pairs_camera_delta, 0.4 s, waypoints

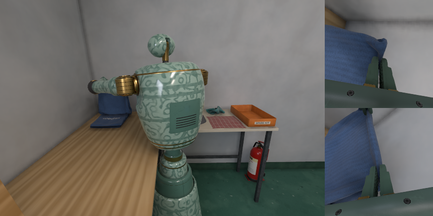R -374 -192 1471, -73 12 67, -2 -99 16, 6. L -573 -183 1480, -39 16 91, -1 -99 17, 5. Base. Camera 1357, -4 -95 -31

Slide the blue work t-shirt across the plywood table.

R: position x=+0 y=+143 z=-69 rotation rx=-16.0 ry=+1.5 rz=+0.3 grip=-2 | L: position x=+1 y=+141 z=-69 rotation rx=-16.0 ry=+0.3 rz=+0.7 grip=-5 | base forward=+0 left=+0 turn_left=+0.0
